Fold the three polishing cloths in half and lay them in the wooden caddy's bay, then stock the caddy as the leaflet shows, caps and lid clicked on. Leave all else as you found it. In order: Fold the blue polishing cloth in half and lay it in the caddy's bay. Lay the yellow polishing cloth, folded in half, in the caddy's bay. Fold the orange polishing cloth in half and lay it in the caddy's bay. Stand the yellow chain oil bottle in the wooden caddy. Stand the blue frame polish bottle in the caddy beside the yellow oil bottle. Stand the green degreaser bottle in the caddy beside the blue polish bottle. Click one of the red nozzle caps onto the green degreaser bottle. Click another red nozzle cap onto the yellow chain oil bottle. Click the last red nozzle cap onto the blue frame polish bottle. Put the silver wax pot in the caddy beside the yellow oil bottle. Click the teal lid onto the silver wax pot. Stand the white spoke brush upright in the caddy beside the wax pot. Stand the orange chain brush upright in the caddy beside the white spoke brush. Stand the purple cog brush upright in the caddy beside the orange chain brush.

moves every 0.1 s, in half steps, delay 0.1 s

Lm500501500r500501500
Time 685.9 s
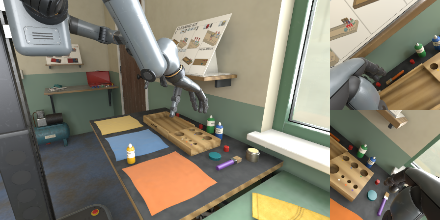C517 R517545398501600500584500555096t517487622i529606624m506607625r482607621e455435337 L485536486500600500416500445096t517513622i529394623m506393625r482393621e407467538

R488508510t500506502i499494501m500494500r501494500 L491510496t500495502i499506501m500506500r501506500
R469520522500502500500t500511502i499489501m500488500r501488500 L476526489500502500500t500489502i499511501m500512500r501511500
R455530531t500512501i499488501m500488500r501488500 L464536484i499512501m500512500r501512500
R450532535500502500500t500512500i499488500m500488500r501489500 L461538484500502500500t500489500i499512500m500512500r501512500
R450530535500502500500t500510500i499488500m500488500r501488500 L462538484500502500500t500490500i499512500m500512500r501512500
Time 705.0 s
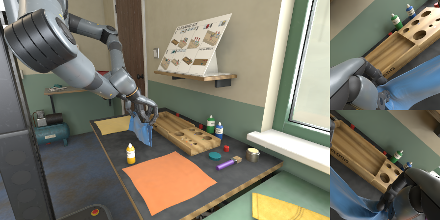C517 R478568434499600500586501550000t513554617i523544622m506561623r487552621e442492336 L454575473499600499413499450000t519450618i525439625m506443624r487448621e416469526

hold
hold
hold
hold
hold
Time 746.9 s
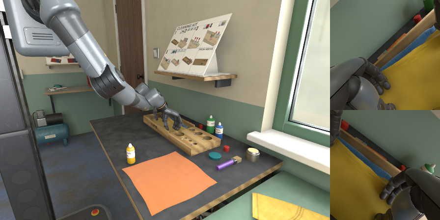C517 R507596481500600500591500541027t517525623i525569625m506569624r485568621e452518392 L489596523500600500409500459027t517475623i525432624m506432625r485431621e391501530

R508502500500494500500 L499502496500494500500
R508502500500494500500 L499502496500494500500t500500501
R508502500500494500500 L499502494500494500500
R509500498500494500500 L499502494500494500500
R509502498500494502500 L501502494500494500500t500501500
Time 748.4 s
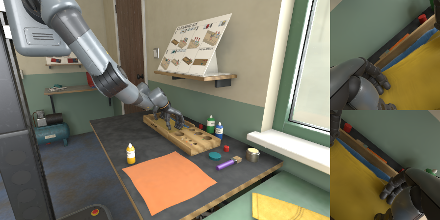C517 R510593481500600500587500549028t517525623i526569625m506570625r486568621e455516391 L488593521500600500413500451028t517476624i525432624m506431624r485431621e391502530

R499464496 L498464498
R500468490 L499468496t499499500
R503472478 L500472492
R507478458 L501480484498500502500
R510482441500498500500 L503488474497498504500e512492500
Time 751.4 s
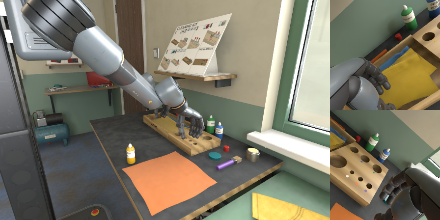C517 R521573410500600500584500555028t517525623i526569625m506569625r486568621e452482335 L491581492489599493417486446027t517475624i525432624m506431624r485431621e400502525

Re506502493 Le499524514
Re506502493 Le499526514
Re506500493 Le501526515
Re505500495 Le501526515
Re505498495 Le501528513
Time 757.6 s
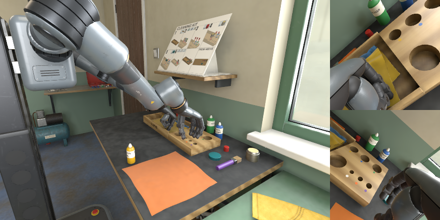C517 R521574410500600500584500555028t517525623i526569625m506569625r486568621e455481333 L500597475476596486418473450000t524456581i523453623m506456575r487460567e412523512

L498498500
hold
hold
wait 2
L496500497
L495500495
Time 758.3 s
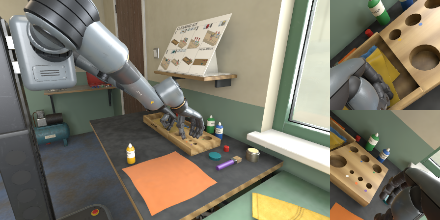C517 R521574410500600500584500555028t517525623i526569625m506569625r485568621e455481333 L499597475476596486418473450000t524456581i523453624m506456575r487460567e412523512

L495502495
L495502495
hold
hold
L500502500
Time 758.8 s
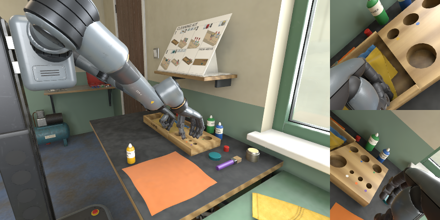C517 R521574410500600500584500555028t517525623i526569625m506569625r486568621e455481333 L498597474476596486418473450000t524456581i523453624m506456575r487460567e412524512

hold
hold
Li500501500
hold
hold
Li500499500
hold
hold
Lt499500500
Li500499500
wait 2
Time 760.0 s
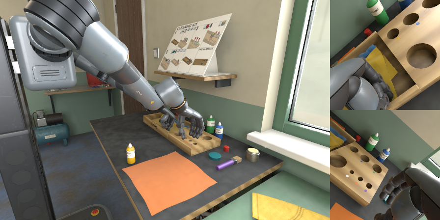C517 R521574410500600500584500555028t517525623i526569625m506569625r486568621e455481333 L498597474476596486418472450000t523456580i523453623m506456575r487460567e412524512

L500500498i500501500
L505500497t501500500i500502499
L507502495i500504498
L508502493
L508500493i500499501
L507500495i500497502
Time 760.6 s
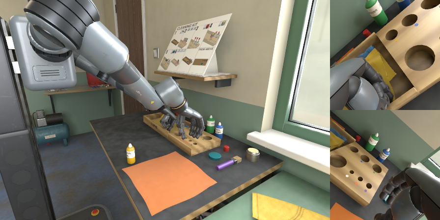C517 R521574410500600500584500555028t517525623i526569625m506569625r486568621e455481333 L500597472476596486418472450000t524456580i523457621m506456575r487460567e413523510

L509500496i500497502
L509500496
L509502496i500497501
L511504496
L511506496
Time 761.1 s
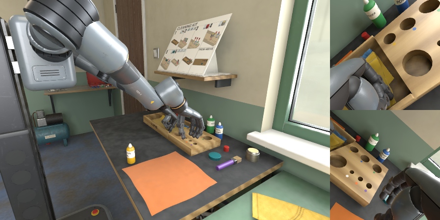C517 R521573410500600500584500555028t517525623i526569625m506569625r486568621e455481333 L502597471476596486418472450000t524456581i523454623m506456575r487460567e414523507

L511506498i500497501
L506506499
hold
hold
L502506500i500496502
L504504501i500495502
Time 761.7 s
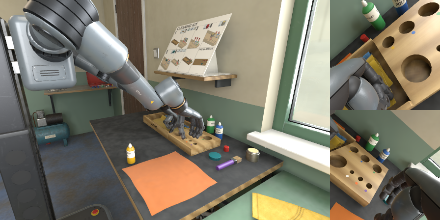C517 R521573410500600500584500555028t517525623i526569625m506569625r485568621e455481333 L504597471476596486418473450000t524457581i523455623m506456575r487460567e416522505

L506504501
L508504500i501494502
L508506500
L506506499i501493502
L506504501i501493503
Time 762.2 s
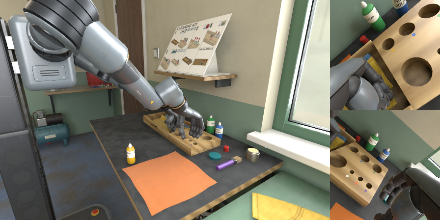C517 R521573410500600500584500555028t517525623i526569625m506569625r486568621e455481333 L506597470476596486418473450000t524456580i523456622m506456575r487460567e416521502

L508504502i501492503
L508506502
L506508501
L506508501i501493502
L505508503
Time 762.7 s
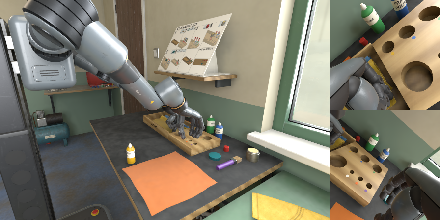C517 R521573410500600500584500555028t517525623i526569625m506569625r486568621e455481333 L508597470476596486418473450000t524457581i523454623m506456575r487460567e418520500

L505508503i501492502
hold
Li501491503
hold
hold
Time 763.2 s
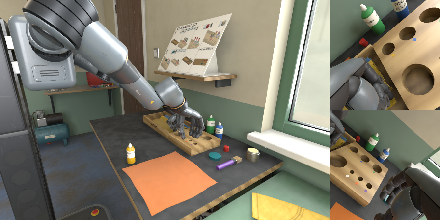C517 R521573410500600500584500555028t517525623i526569625m506569625r486568621e455481333 L509597470477596486418473450000t524457581i523454623m506456575r487460567e418520499

L500494502e504492511
L501480504e505478524
L501472504e509474526
L498468502i500504499e506472528
L492464498501498494500i499506498e501480535
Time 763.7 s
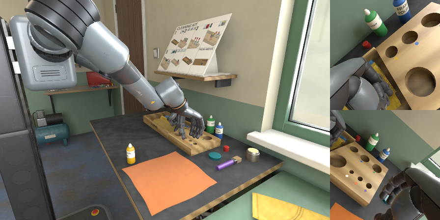C517 R521574410500600500584500555028t517525623i526569625m506569625r486568621e455481333 L509593471476596486418473450000t524456580i524446626m506456575r487460567e419516503

L487462493504496491500i499506498e492488537
L478462489509494488500
L471464482509492486500
L461472473511488486500
L452478465513486486500
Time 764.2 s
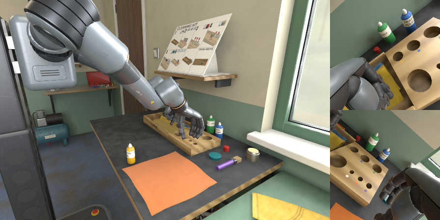C517 R521574410500600500584500555028t517525623i526569625m506569625r485568621e455481333 L504582468488599491418485444000t524456580i524453624m506456575r487460567e418513512

L447480462513484484500
L449482463511484486500e496508497
L468488477506490491500e501502496
hold
Li500501500
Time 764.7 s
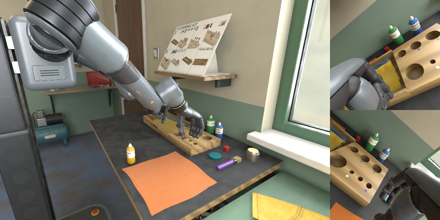C517 R521573410500600500584500555028t517525623i526569625m506569625r486568621e455481333 L493578461501600499425500434000t524456580i524453624m506456575r487460567e416516514

hold
L500500498
Lt499500508i501493502m500500504r500500501
Lt497508528i502473505m500498520r500501513
Lt495532542i504460504m500471543r500487540
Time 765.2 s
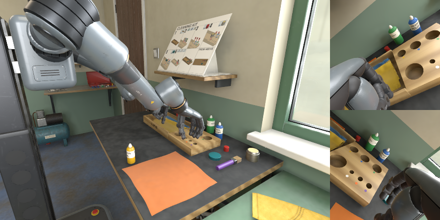C517 R521574410500600500584500555028t517525623i526569625m506569625r486568621e455481333 L493578460500600499425500434000t523456585i524449625m506457578r487460568e416516514

Lt495550533i504453498m500445543r497456552
Lt496548513i503469496m500448525r495440538
Lt498527499i502480495m500464505r496452514
Lt499512497m500483499r498473500
Lm500492500r499487498
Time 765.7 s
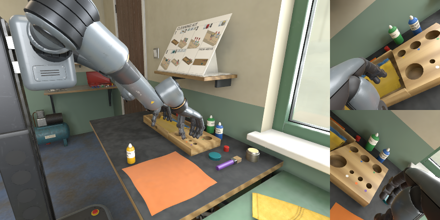C517 R521574410500600500584500555028t517525623i526569625m506569625r486568621e455481333 L493578460500600499425500434095t517510623i529397625m506398625r483402623e416516514

Lm500497500
hold
hold
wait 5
B500500497
B500500486
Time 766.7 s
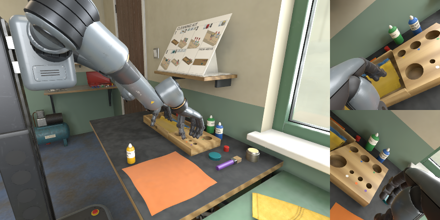C517 R521574410500600500584500555028t517525623i526569625m506569625r486568621e455481333 L493578460500600499425500434096t517513622i529397624m506393624r482393621e416516514

B500500469
R499500496 B500500452
L499500494 B500500441
B500500434
B500500432
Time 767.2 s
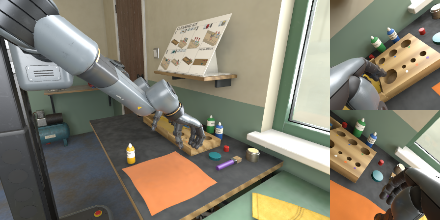C517 R516574387500600499591500541028t517525623i526569625m506569625r486568621e442481323 L496578441500600499416500446096t517513622i529397624m506393624r482393621e426516507

R500498500 B500500434
B500500441
R500500502 B500500452
B500500466
L502500502 B500500484
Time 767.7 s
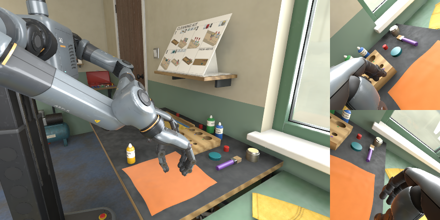C517 R503574355500600500598500520028t517525623i526569625m506569625r486568621e415481309 L495578412500600499406500466096t517513622i529397624m506393624r482393621e443516491

R503498507 L503500507
R503498507
L500500502
hold
L498498498
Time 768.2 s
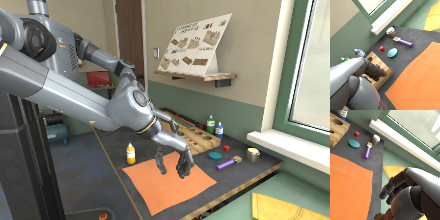C517 R503573354500600500598500519028t517525623i526569625m506569625r486568621e411481307 L495578411500600499405500468096t517513622i529397624m506393624r482393621e444516489

hold
hold
hold
hold
R505506507500492500500t500496500i500503500m500504500r500504500 L495502495500496500500t500490502i500502500m500504500r500503500
